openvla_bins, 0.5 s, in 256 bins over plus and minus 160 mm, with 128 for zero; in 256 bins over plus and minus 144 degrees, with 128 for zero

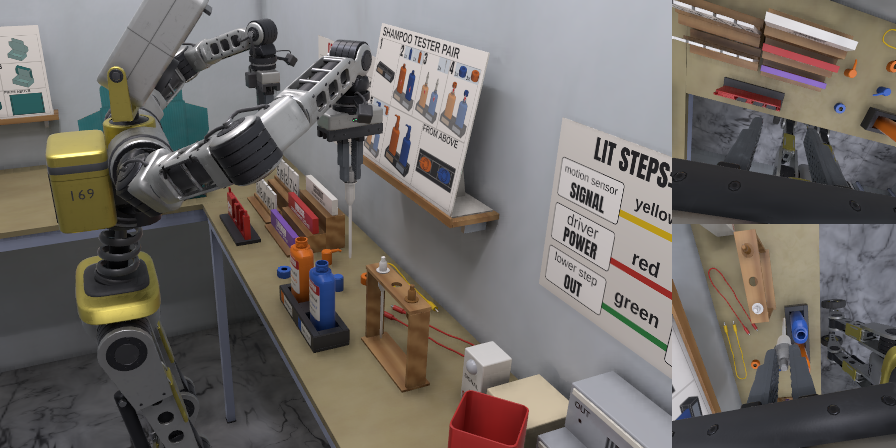R 26 -94 1218, 1 91 40, -88 20 -44, 14. L -181 -281 1702, 1 91 41, 41 37 -83, 48. Base. Camera 793, 0 -91 -41

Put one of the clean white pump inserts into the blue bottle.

89 130 156 128 127 128 0 128 128 128 128 128 128 112 128 128 128
